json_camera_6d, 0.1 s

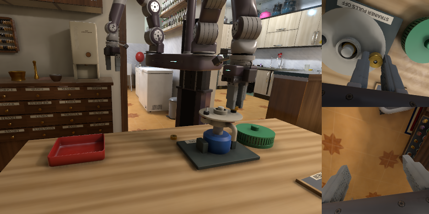R -286 -230 1063, -3 96 28, 70 22 -68, 94. L 237 -9 570, -4 96 27, 90 -9 43, 24. Base. Camera 305, 3 -96 -27
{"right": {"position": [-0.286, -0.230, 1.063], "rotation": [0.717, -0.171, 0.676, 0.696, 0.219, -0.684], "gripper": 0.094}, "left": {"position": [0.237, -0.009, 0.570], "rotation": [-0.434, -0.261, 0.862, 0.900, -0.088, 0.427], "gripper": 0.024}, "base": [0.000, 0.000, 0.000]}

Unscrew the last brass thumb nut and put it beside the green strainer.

{"right": {"position": [-0.286, -0.230, 1.064], "rotation": [0.717, -0.170, 0.676, 0.696, 0.217, -0.684], "gripper": 0.094}, "left": {"position": [0.237, -0.009, 0.570], "rotation": [-0.801, -0.191, 0.568, 0.598, -0.199, 0.776], "gripper": 0.000}, "base": [0.000, 0.000, 0.000]}
